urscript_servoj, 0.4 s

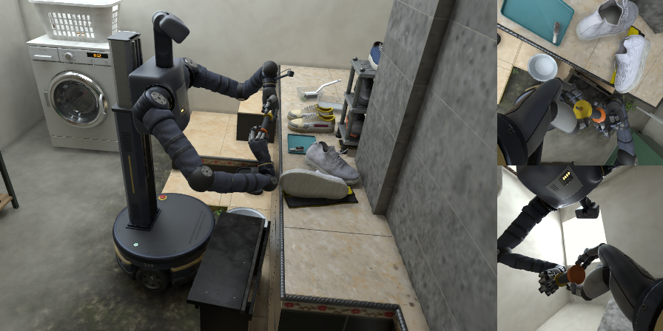R joints 53 34 -79 75 19 92 1, 473 -46 867, 16 91 38, -74 -14 66, 36, tips 15 20 124, 24 72 125, 6 71 125, -10 40 63, -21 39 57. L joints 58 33 -36 110 84 -98 131, 489 50 905, -16 -91 -38, -37 -30 88, 34, tips 15 -21 124, 23 -69 125, 5 -69 125, -10 -43 56, -22 -42 51. Torso joints 508. Base. Camera 566 -1436 1564, -8 85 -53, 99 14 6
servoj([0.9212, 0.6002, -1.3777, 1.3040, 0.3356, 1.6012, 0.0191]) # right
rq_move(158) # right
set_thumb([0.015, 0.020, 0.124]) # right
set_index([0.024, 0.072, 0.125]) # right
set_middle([0.006, 0.071, 0.125]) # right
set_ring([-0.010, 0.040, 0.063]) # right
set_little([-0.021, 0.039, 0.057]) # right
servoj([1.0187, 0.5714, -0.6266, 1.9134, 1.4688, -1.7088, 2.2904]) # left
rq_move(166) # left
set_thumb([0.015, -0.021, 0.124]) # left
set_index([0.023, -0.069, 0.125]) # left
set_middle([0.005, -0.069, 0.125]) # left
set_ring([-0.010, -0.043, 0.056]) # left
set_little([-0.022, -0.042, 0.051]) # left
set_torso([0.508])
set_base([0.000, 0.000, 0.0000])

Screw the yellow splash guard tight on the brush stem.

servoj([0.8616, 0.6096, -1.4217, 1.3880, 0.5944, 1.5310, 0.3083]) # right
rq_move(198) # right
set_thumb([0.017, 0.045, 0.118]) # right
set_index([0.022, 0.060, 0.123]) # right
set_middle([0.006, 0.060, 0.121]) # right
set_ring([-0.010, 0.040, 0.059]) # right
set_little([-0.021, 0.040, 0.054]) # right
servoj([0.7948, 0.6724, -0.5293, 2.0947, 1.2800, -1.3259, 1.7538]) # left
rq_move(205) # left
set_thumb([0.018, -0.053, 0.114]) # left
set_index([0.021, -0.053, 0.120]) # left
set_middle([0.005, -0.052, 0.119]) # left
set_ring([-0.011, -0.042, 0.056]) # left
set_little([-0.021, -0.041, 0.051]) # left
set_base([0.000, 0.000, -0.0001])
